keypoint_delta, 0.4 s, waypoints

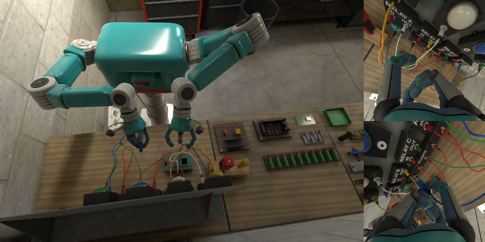R -152 708 220, 19 80 -57, 14 55 82, 0, tips 0 22 80, 12 0 124, 0 -7 98, -10 0 122. L 1 669 210, -5 80 -60, -7 -60 -79, 0, tips 0 -22 80, 30 0 124, 0 8 98, -30 0 123. Base. Camera 1860, 1 91 42, 100 -1 0

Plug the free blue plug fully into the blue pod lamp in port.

R514491417500499500500499500t500502505i487501493m500491489r510500495 L500500500t500499505i500500500m500509489r500500500 B500500500
